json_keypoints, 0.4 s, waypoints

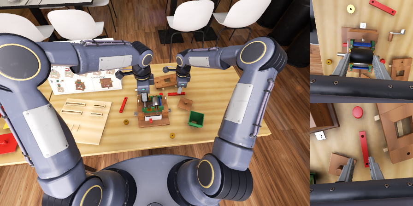R 542 -205 71, -1 0 -100, 99 -12 -1, 32. L 439 -3 192, 0 0 -100, 100 -1 0, 49. Base. Camera 42 -9 733, 53 -6 -84, -11 -99 0
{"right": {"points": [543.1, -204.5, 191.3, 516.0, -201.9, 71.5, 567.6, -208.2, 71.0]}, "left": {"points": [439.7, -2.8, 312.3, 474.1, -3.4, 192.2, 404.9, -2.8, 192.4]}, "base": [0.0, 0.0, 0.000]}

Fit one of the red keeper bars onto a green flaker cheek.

{"right": {"points": [550.7, -201.7, 154.5, 524.3, -201.2, 34.6, 576.3, -203.4, 34.4]}, "left": {"points": [442.0, -21.6, 279.4, 471.9, -22.1, 159.5, 412.7, -21.8, 159.4]}}
